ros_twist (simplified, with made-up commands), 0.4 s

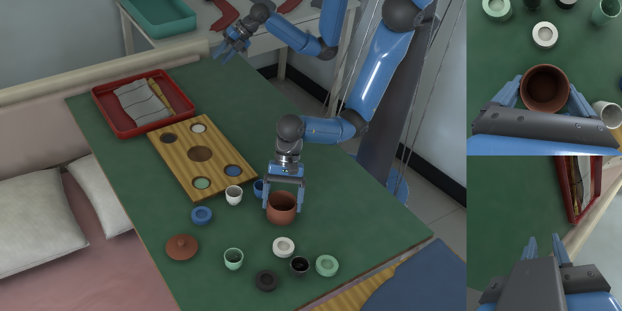R 502 -235 87, 67 0 -75, 75 0 67, 33. L 495 490 42, 18 44 -88, 93 -38 0, 85. Base. Camera 884 1375 1097, -20 -71 -67, -97 25 2

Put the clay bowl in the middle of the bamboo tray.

right_twist: {linear: {x: 0.000, y: 0.000, z: 0.000}, angular: {x: 0.00, y: 0.00, z: 0.00}}
right_gripper: {position: 0.033}
left_twist: {linear: {x: 0.001, y: 0.000, z: 0.031}, angular: {x: 0.00, y: 0.00, z: 0.00}}
left_gripper: {position: 0.078}
cmd_vel: {linear: {x: 0.000, y: 0.000}, angular: {z: 0.000}}
